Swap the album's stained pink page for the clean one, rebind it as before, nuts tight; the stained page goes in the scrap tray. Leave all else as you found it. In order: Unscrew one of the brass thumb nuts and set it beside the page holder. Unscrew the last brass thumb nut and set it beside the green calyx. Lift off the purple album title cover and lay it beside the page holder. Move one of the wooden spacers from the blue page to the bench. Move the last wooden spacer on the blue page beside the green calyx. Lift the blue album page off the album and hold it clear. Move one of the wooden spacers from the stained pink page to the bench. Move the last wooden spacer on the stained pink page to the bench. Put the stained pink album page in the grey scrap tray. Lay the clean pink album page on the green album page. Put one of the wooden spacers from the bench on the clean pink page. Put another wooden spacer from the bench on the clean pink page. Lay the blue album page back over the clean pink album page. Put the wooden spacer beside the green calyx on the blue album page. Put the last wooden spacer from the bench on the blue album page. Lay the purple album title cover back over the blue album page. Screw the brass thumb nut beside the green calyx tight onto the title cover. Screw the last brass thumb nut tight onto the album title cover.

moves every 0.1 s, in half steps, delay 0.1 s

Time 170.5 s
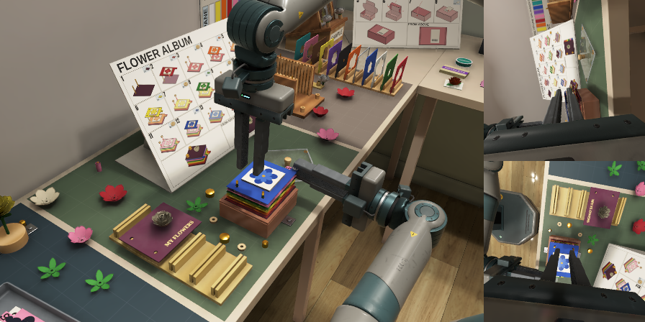C536 R503620409500600500416500554024e569529456 L529633430421500562500600500014e534642319

R415510495 L569498456e532520488
R413530494 L580496449e539522488
R431558495 L585498445
R460584498 L583498444e564532472
R483600497 L573498452e568534465
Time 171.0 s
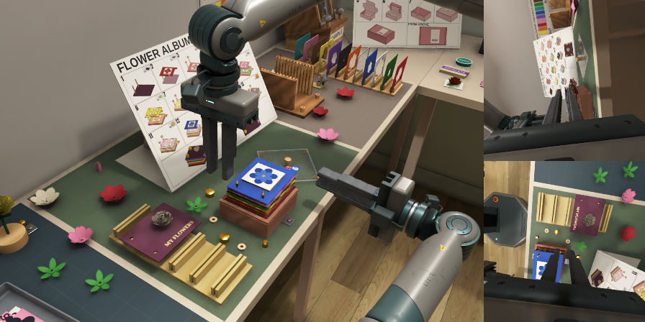C536 R488625409501600500416501554024e559537448 L543633420421500562500600500014e542647316

R498604499 L556498463e556526470
R501592498 L536496477
R501570498
R501546498
hold
